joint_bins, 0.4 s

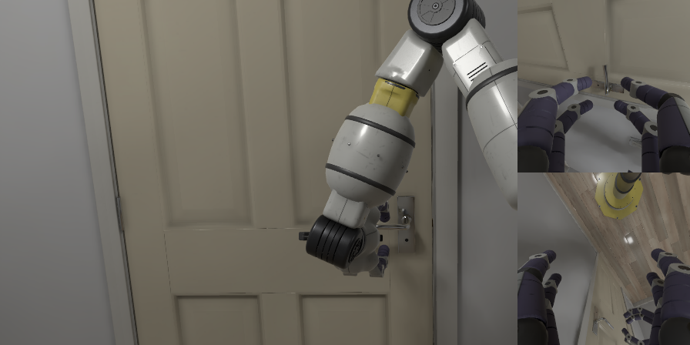R joints 120 -11 -81 86 119 -94 -46, 399 244 1179, 0 0 -100, -83 56 0, 202, tips 29 -117 235, 29 116 235, -29 116 235, -29 -116 235. L joints 137 16 118 134 -73 -97 21, 535 672 1051, 91 -25 -34, 33 -7 94, 61, tips 29 49 235, 29 -38 235, -29 -38 235, -29 38 235. Torso joints 598. Camera -1274 764 1810, 95 8 -31, 6 -100 -7

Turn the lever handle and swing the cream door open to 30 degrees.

128 128 128 128 128 128 128 255 128 128 128 128 128 128 128 128 128 128 128 128 126 137 144 125 139 124 123 44 128 119 126 128 139 125 128 139 125 128 117 125 128
